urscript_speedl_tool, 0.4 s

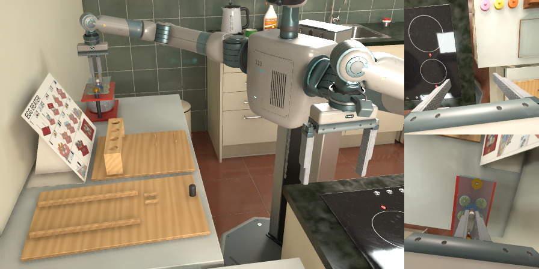R -486 579 1697, 0 100 0, -99 0 -16, 17. L 288 479 736, 0 100 0, -98 0 -21, 128. Base. Camera 743, -1 46 89, 100 1 0

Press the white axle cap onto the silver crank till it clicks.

speedl(in_tool([0.000, 0.000, 0.000, 0.00, 0.00, 0.00]), a=5) # right
rq_move(192) # right
speedl(in_tool([-0.001, -0.001, 0.000, 0.00, 0.00, 0.00]), a=5) # left
rq_move(0) # left
set_base([0.000, 0.000, 0.000])
